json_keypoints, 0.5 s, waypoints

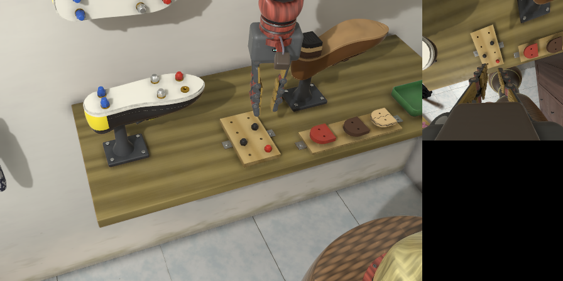R 517 -40 159, 1 1 -100, -39 -92 -1, 26. Camera -60 391 787, 61 -32 -72, -45 -89 1
{"arm": {"points": [515.8, -41.5, 279.1, 525.9, -19.0, 159.4, 508.1, -61.6, 158.7]}}

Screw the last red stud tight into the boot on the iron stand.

{"arm": {"points": [505.4, -57.3, 187.5, 509.2, -33.5, 67.7, 503.5, -79.3, 67.3]}}
